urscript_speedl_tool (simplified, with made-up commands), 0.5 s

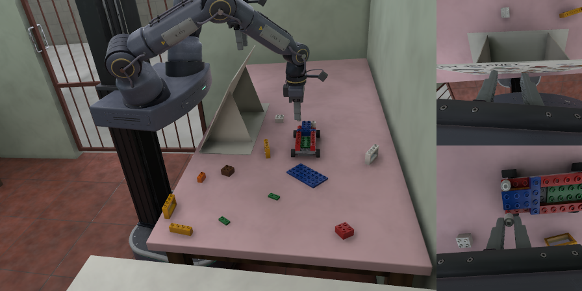R 202 590 1164, 0 100 0, -24 0 -97, 14. L 39 360 1324, 0 100 0, -39 0 -92, 36. Base. Camera 1417, -7 50 86, 99 14 0

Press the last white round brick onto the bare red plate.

right: speedl(in_tool([0.002, -0.001, 0.027, -0.01, 0.01, 0.00]), a=5)
right: rq_move(254)
left: speedl(in_tool([0.000, 0.000, 0.000, 0.00, 0.00, 0.00]), a=5)
left: rq_move(170)
set_base([0.000, 0.000, 0.000])
